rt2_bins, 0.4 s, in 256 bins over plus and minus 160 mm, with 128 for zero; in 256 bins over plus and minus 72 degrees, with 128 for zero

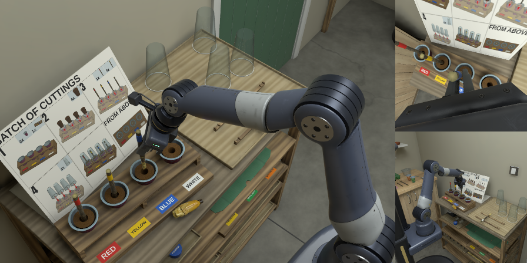R 598 168 200, 36 30 -89, 64 -77 0, 11. Base. Camera 29 550 1139, 43 -44 -79, -71 -71 1

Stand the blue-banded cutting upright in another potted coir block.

0 129 128 112 128 128 128 255 128 128 128
